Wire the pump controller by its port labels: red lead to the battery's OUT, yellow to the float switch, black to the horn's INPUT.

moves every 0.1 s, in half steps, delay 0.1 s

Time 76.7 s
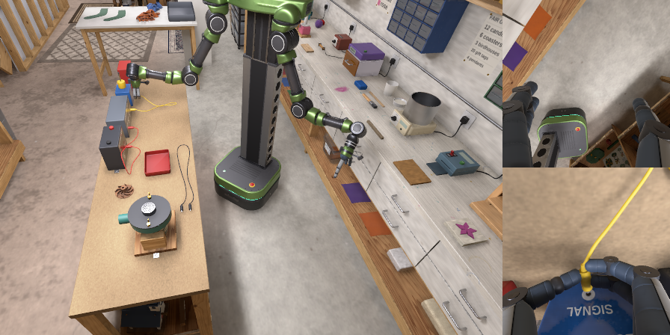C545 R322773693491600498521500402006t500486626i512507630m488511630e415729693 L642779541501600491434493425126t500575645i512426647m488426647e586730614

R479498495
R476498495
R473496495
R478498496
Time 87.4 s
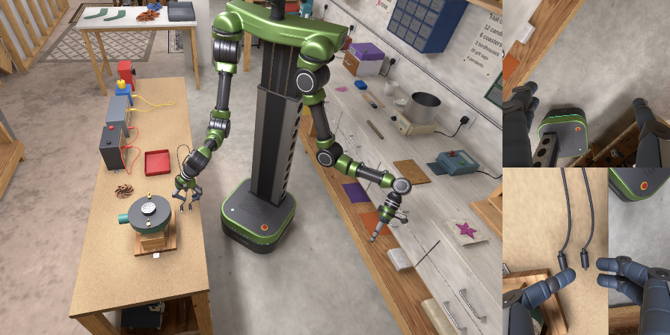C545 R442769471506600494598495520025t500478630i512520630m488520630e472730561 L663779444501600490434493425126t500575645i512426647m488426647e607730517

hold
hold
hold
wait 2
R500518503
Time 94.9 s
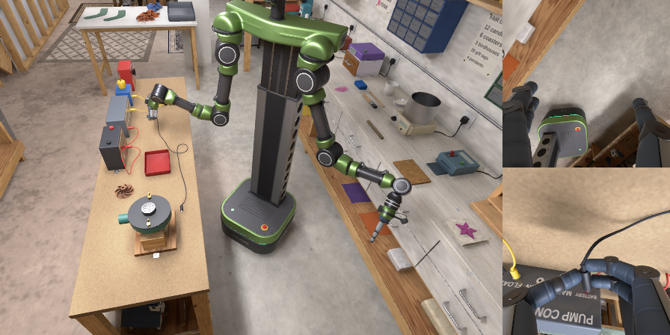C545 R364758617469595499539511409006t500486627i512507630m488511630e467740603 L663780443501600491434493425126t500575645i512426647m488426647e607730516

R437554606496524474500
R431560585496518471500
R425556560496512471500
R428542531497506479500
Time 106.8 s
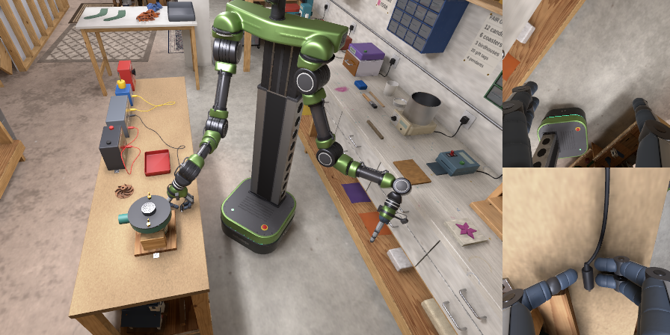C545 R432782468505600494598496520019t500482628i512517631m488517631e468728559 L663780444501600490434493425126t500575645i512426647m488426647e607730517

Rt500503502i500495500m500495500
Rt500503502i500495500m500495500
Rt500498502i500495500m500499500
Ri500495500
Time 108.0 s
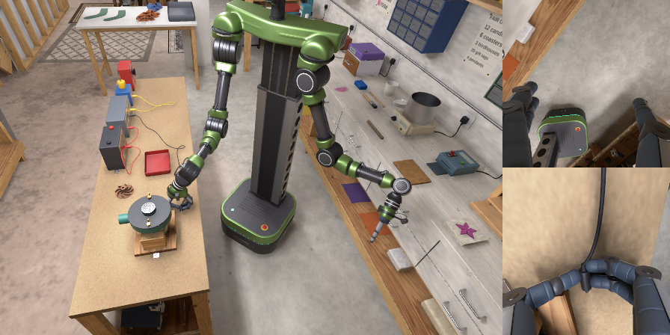C545 R432782468506600494598496520006t500486626i512508629m488511630e468728559 L663780443501600491434493425126t500575645i512426647m488426647e607730517

R501496504
R501492504
R501488504
R500482503
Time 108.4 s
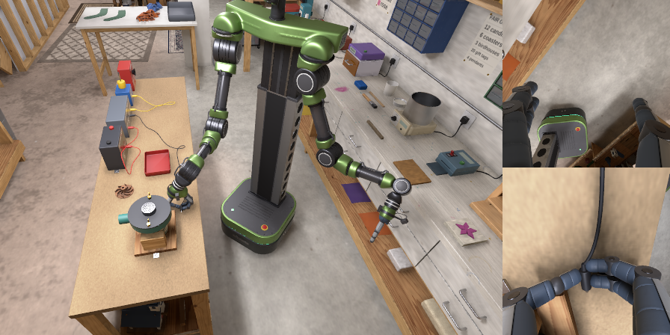C545 R432782468506600494598495520006t500486626i512508630m488511630e468729559 L663780443501600491434493425126t500575645i512426647m488426647e607730517

R500476503
R500472503
R500470503
R500478503
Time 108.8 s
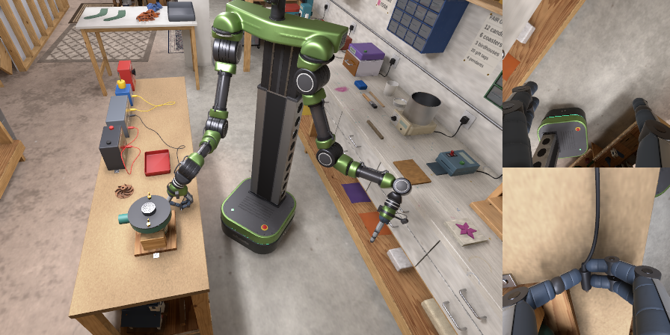C545 R432778469506600494598495520006t500486627i512508630m488511630e468728559 L663779443501600491434493425126t500575645i512426647m488426647e607730517

hold
hold
hold
hold
hold
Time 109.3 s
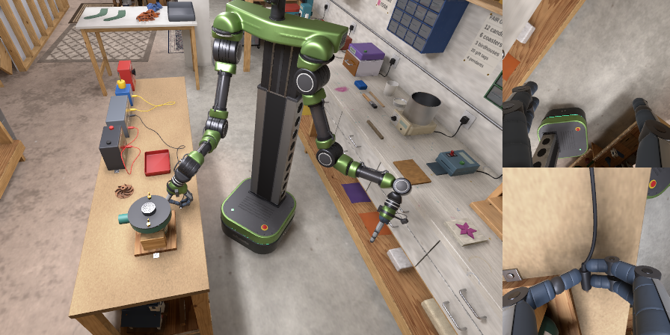C545 R432776469506600494598495520006t500486627i512508630m488511630e468728559 L663780443501600491434493425126t500575645i512426647m488426647e607730517

R498500504
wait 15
R499482501
R498464504499500501500
R498438515491500505500
R499420531483498511500
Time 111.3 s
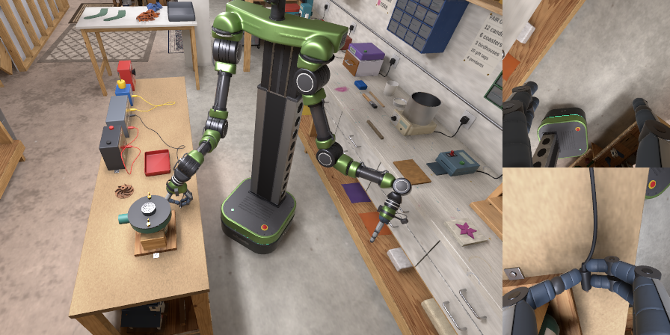C545 R432774469506600494598495520006t500486627i512508630m488511630e468728559 L663780443501600491434493425126t500575645i512426647m488426647e607730517

R499406552474496519500
R498398566466494525500
R498394578462494529500
R498396581462496529500
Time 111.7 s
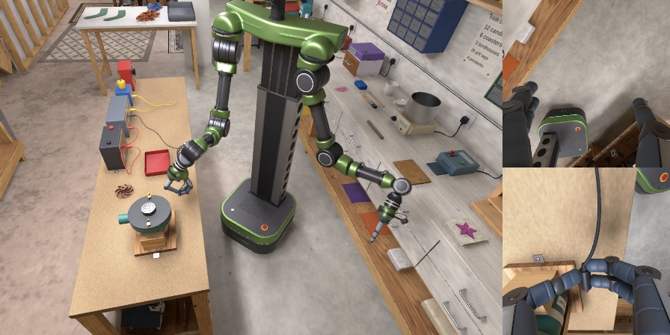C545 R432759475497598481597507522006t500486627i512508630m488511630e471734569 L663780443501600491434493425126t500575645i512426647m488426647e607730517

R498412569469496523500
R499434552478498515500
R499462531488500508500
R498482515
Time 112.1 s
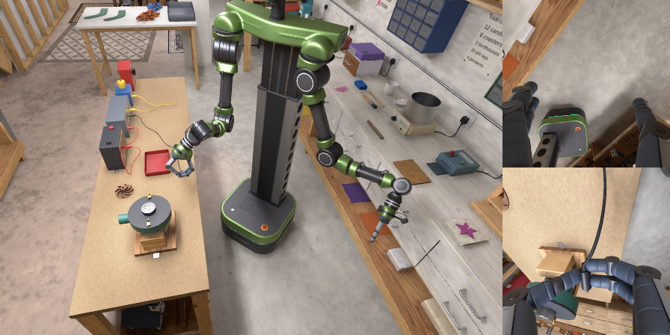C545 R431743487484591462594525521006t500486627i512508630m488511630e475739585 L663779444501600490434493425126t500575645i512426647m488426647e607730517

hold
hold
hold
hold
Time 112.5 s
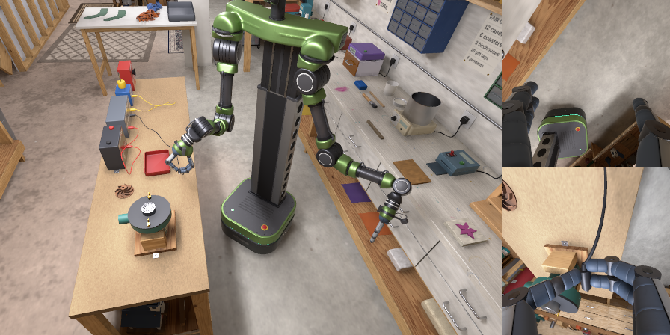C545 R431741488483590460594527520006t500486627i512508630m488511630e476739586 L663780443501600491434493425126t500575645i512426647m488426647e607730517

hold
R500500503
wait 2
B499498499
B495493497
B490485494
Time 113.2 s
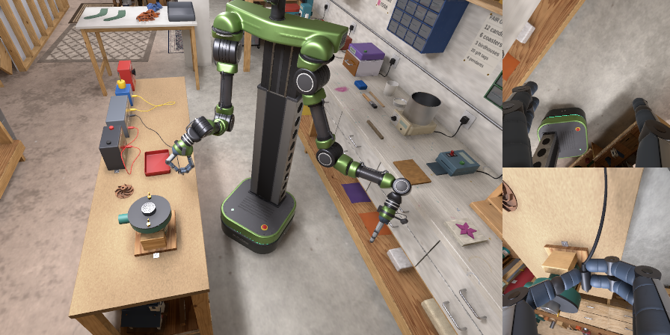C545 R431741489482590460594527520006t500486627i512508630m488511630e476739587 L662780443501600491434493425126t500575645i512426647m488426647e607730517

R497498508497500500500 B484477490
B479469486
B475462484
B471456482
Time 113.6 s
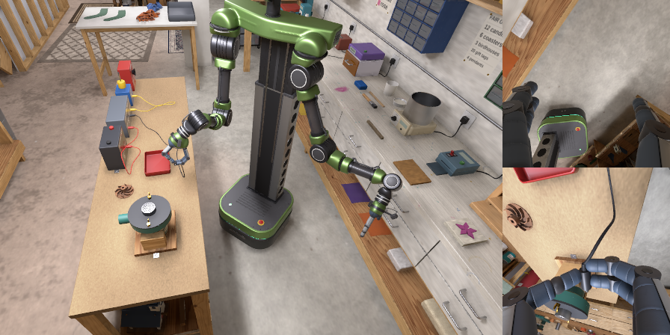C545 R422741505481590460595527517006t500486627i512508630m488511630e471739600 L652780452500600491431493428126t500575645i512426647m488426647e600730525

B467452479
B465449477
B463446476
B462444475
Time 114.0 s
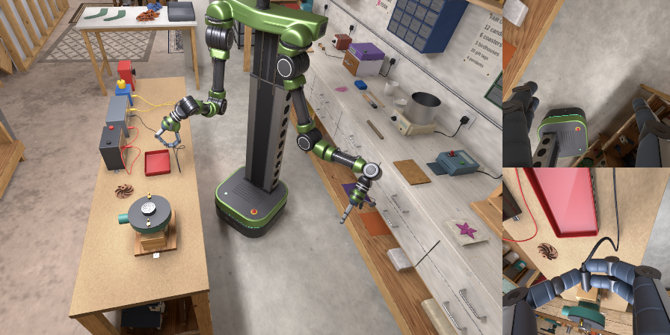C545 R407741536479590461596527510006t500486627i512508630m488511630e463739626 L633780469500600491427493432126t500575645i512426647m488426647e587730544

B461443475
B461444475
B462445476
B465448477
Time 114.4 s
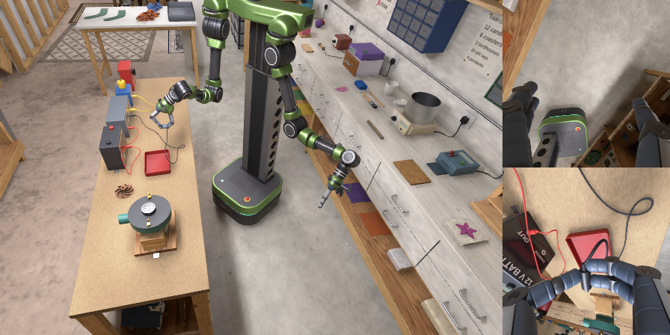C545 R392741574476590463596527503006t500486627i512508630m488511630e454739659 L612779490499600491422493438126t500575645i512426647m488426647e572730568

B467452479
B470457481
B475463484
B480469486
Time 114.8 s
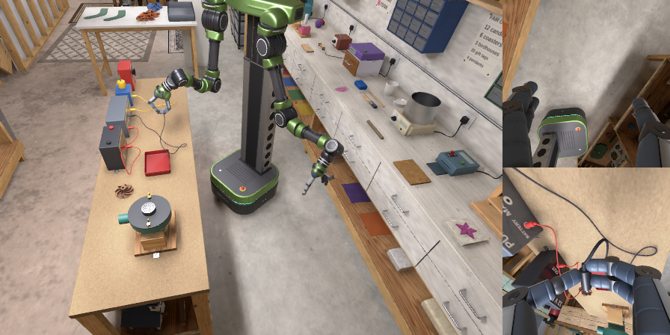C545 R382741603474590464596527498006t500486627i512508630m488511630e449739688 L598779506499600491419493442126t500575645i512426647m488426647e561730590

B484476489
B489484493
B495492497
B498495498
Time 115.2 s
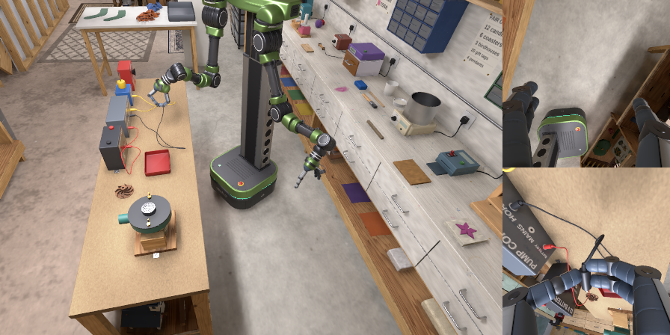C545 R377741621473590465596527494006t500486627i512508630m488511630e447739703 L589779517498600490417493445126t500575645i512426647m488426647e555730601

B498491497
B495483494
B492473490
B490464487
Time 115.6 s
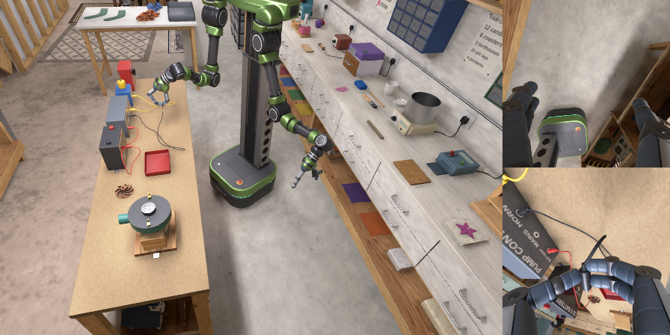C545 R375741626472590466596528493006t500486627i512508630m488511630e445739708 L585781519498600491416493446126t500575645i512426647m488426647e553730604

B488456484
B485450482
B484444479
B483440478
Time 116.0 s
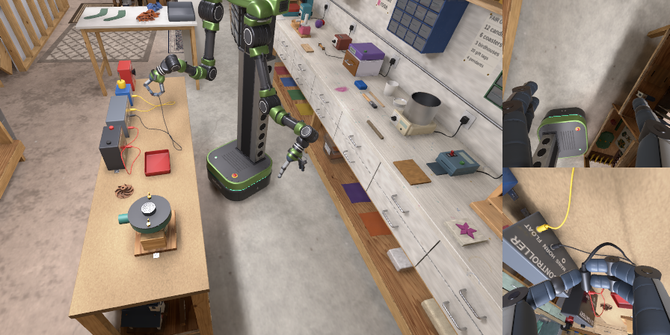C545 R362741653470590467595527488006t500486627i512508630m488511630e438739728 L567779535498600491413493451126t500575645i512426647m488426647e540730620

B482437477
B480435476
B480434475
B481435476
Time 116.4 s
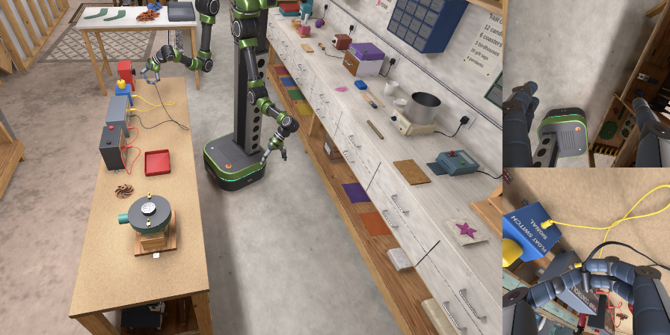C545 R348741689468590470594527482006t500486627i512508630m488511630e429739759 L543780557497600491410493457126t500575645i512426647m488426647e523730643

B481436477
B482439477
B483443478
B485449481
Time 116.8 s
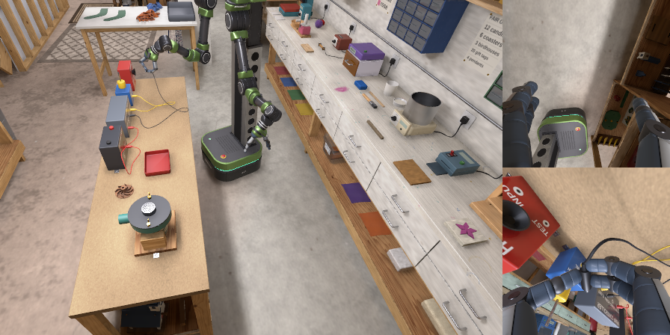C545 R336741727466590472593527475006t500486627i512508630m488511630e421739790 L522779581496600491407493464126t500575645i512426647m488426647e507730669

B487455484
B489462486
B492469488
B494478492
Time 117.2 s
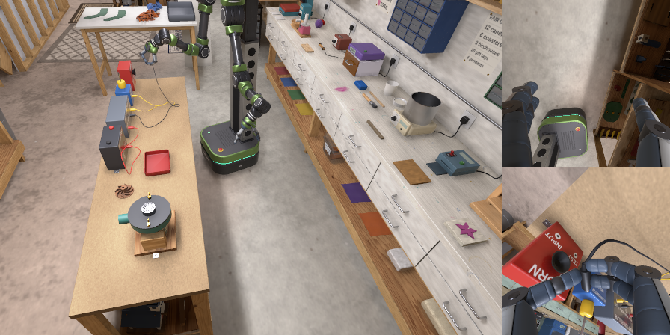C545 R329741753465590473592527470006t500486627i512508630m488511630e418739814 L508779599496600491405493468126t500575645i512426647m488426647e497730688

B497487496
hold
hold
hold
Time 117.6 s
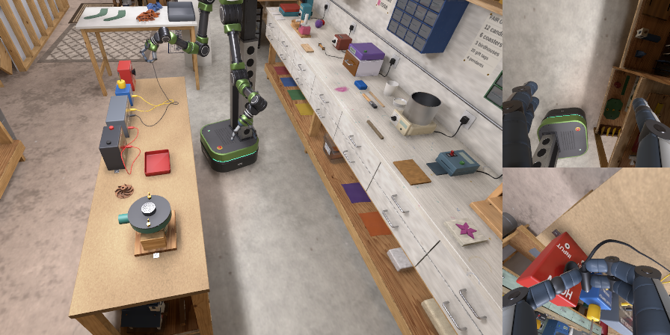C545 R328741759464590474591527469006t500486627i512508630m488511630e416739821 L504779603496600491405493469126t500575645i512426647m488426647e494730694

hold
hold
hold
hold
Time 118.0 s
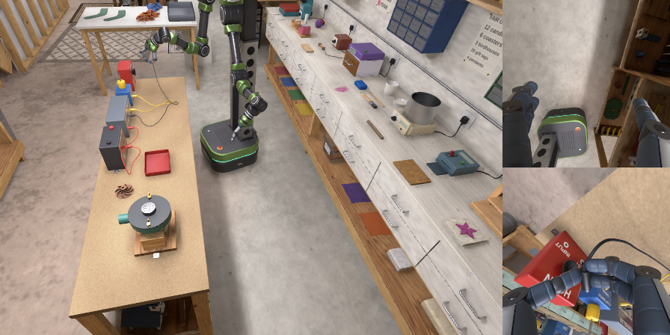C545 R328741759464590474591527469006t500486627i512508630m488511630e417739821 L505780602496600492405493469126t500575645i512426647m488426647e494730694

hold
hold
hold
hold
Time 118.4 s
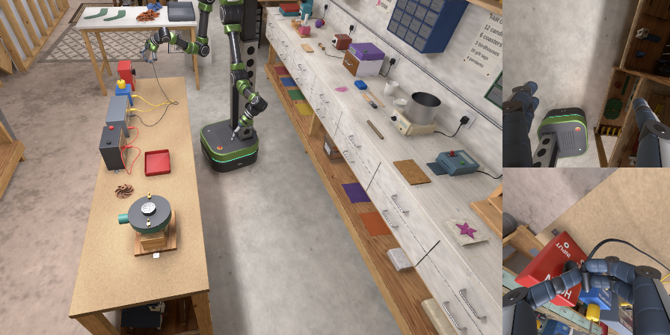C545 R328741759464590474591527469006t500486627i512508630m488511630e417739821 L505780602496600492405493469126t500575645i512426647m488426647e494730694

hold
hold
R500514500495504494500
R499528499485508487500
